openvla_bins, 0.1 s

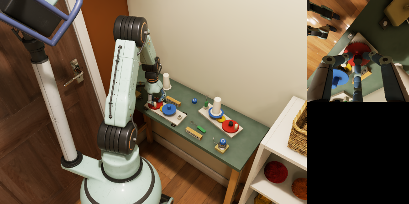R 9 -9 1462, 8 68 73, 46 -67 58, 29, tips 0 -22 147, 19 11 146, -20 11 146. Camera 1100, -8 -68 -73

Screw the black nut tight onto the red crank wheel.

128 128 128 124 101 99 52 128 128 128 128 128 128 128 128 128
